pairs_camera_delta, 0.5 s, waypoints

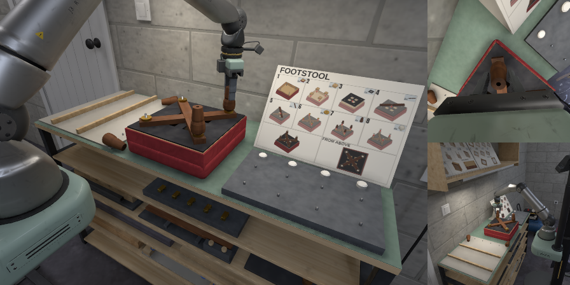R 54 -165 824, -2 87 50, 23 49 -84, 43. Base. Camera 457, 2 -86 -51

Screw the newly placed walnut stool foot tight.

position x=+0 y=+0 z=-1 rotation rx=+1.3 ry=-51.9 rz=-30.4
